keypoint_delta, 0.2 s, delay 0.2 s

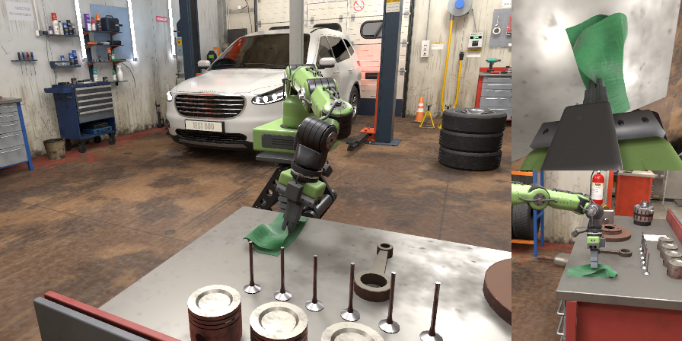R 67 381 828, -27 96 6, -82 -26 52, 2. Camera 410, -1 29 96, 100 3 0

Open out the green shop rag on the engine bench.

R507507496469491514478489509
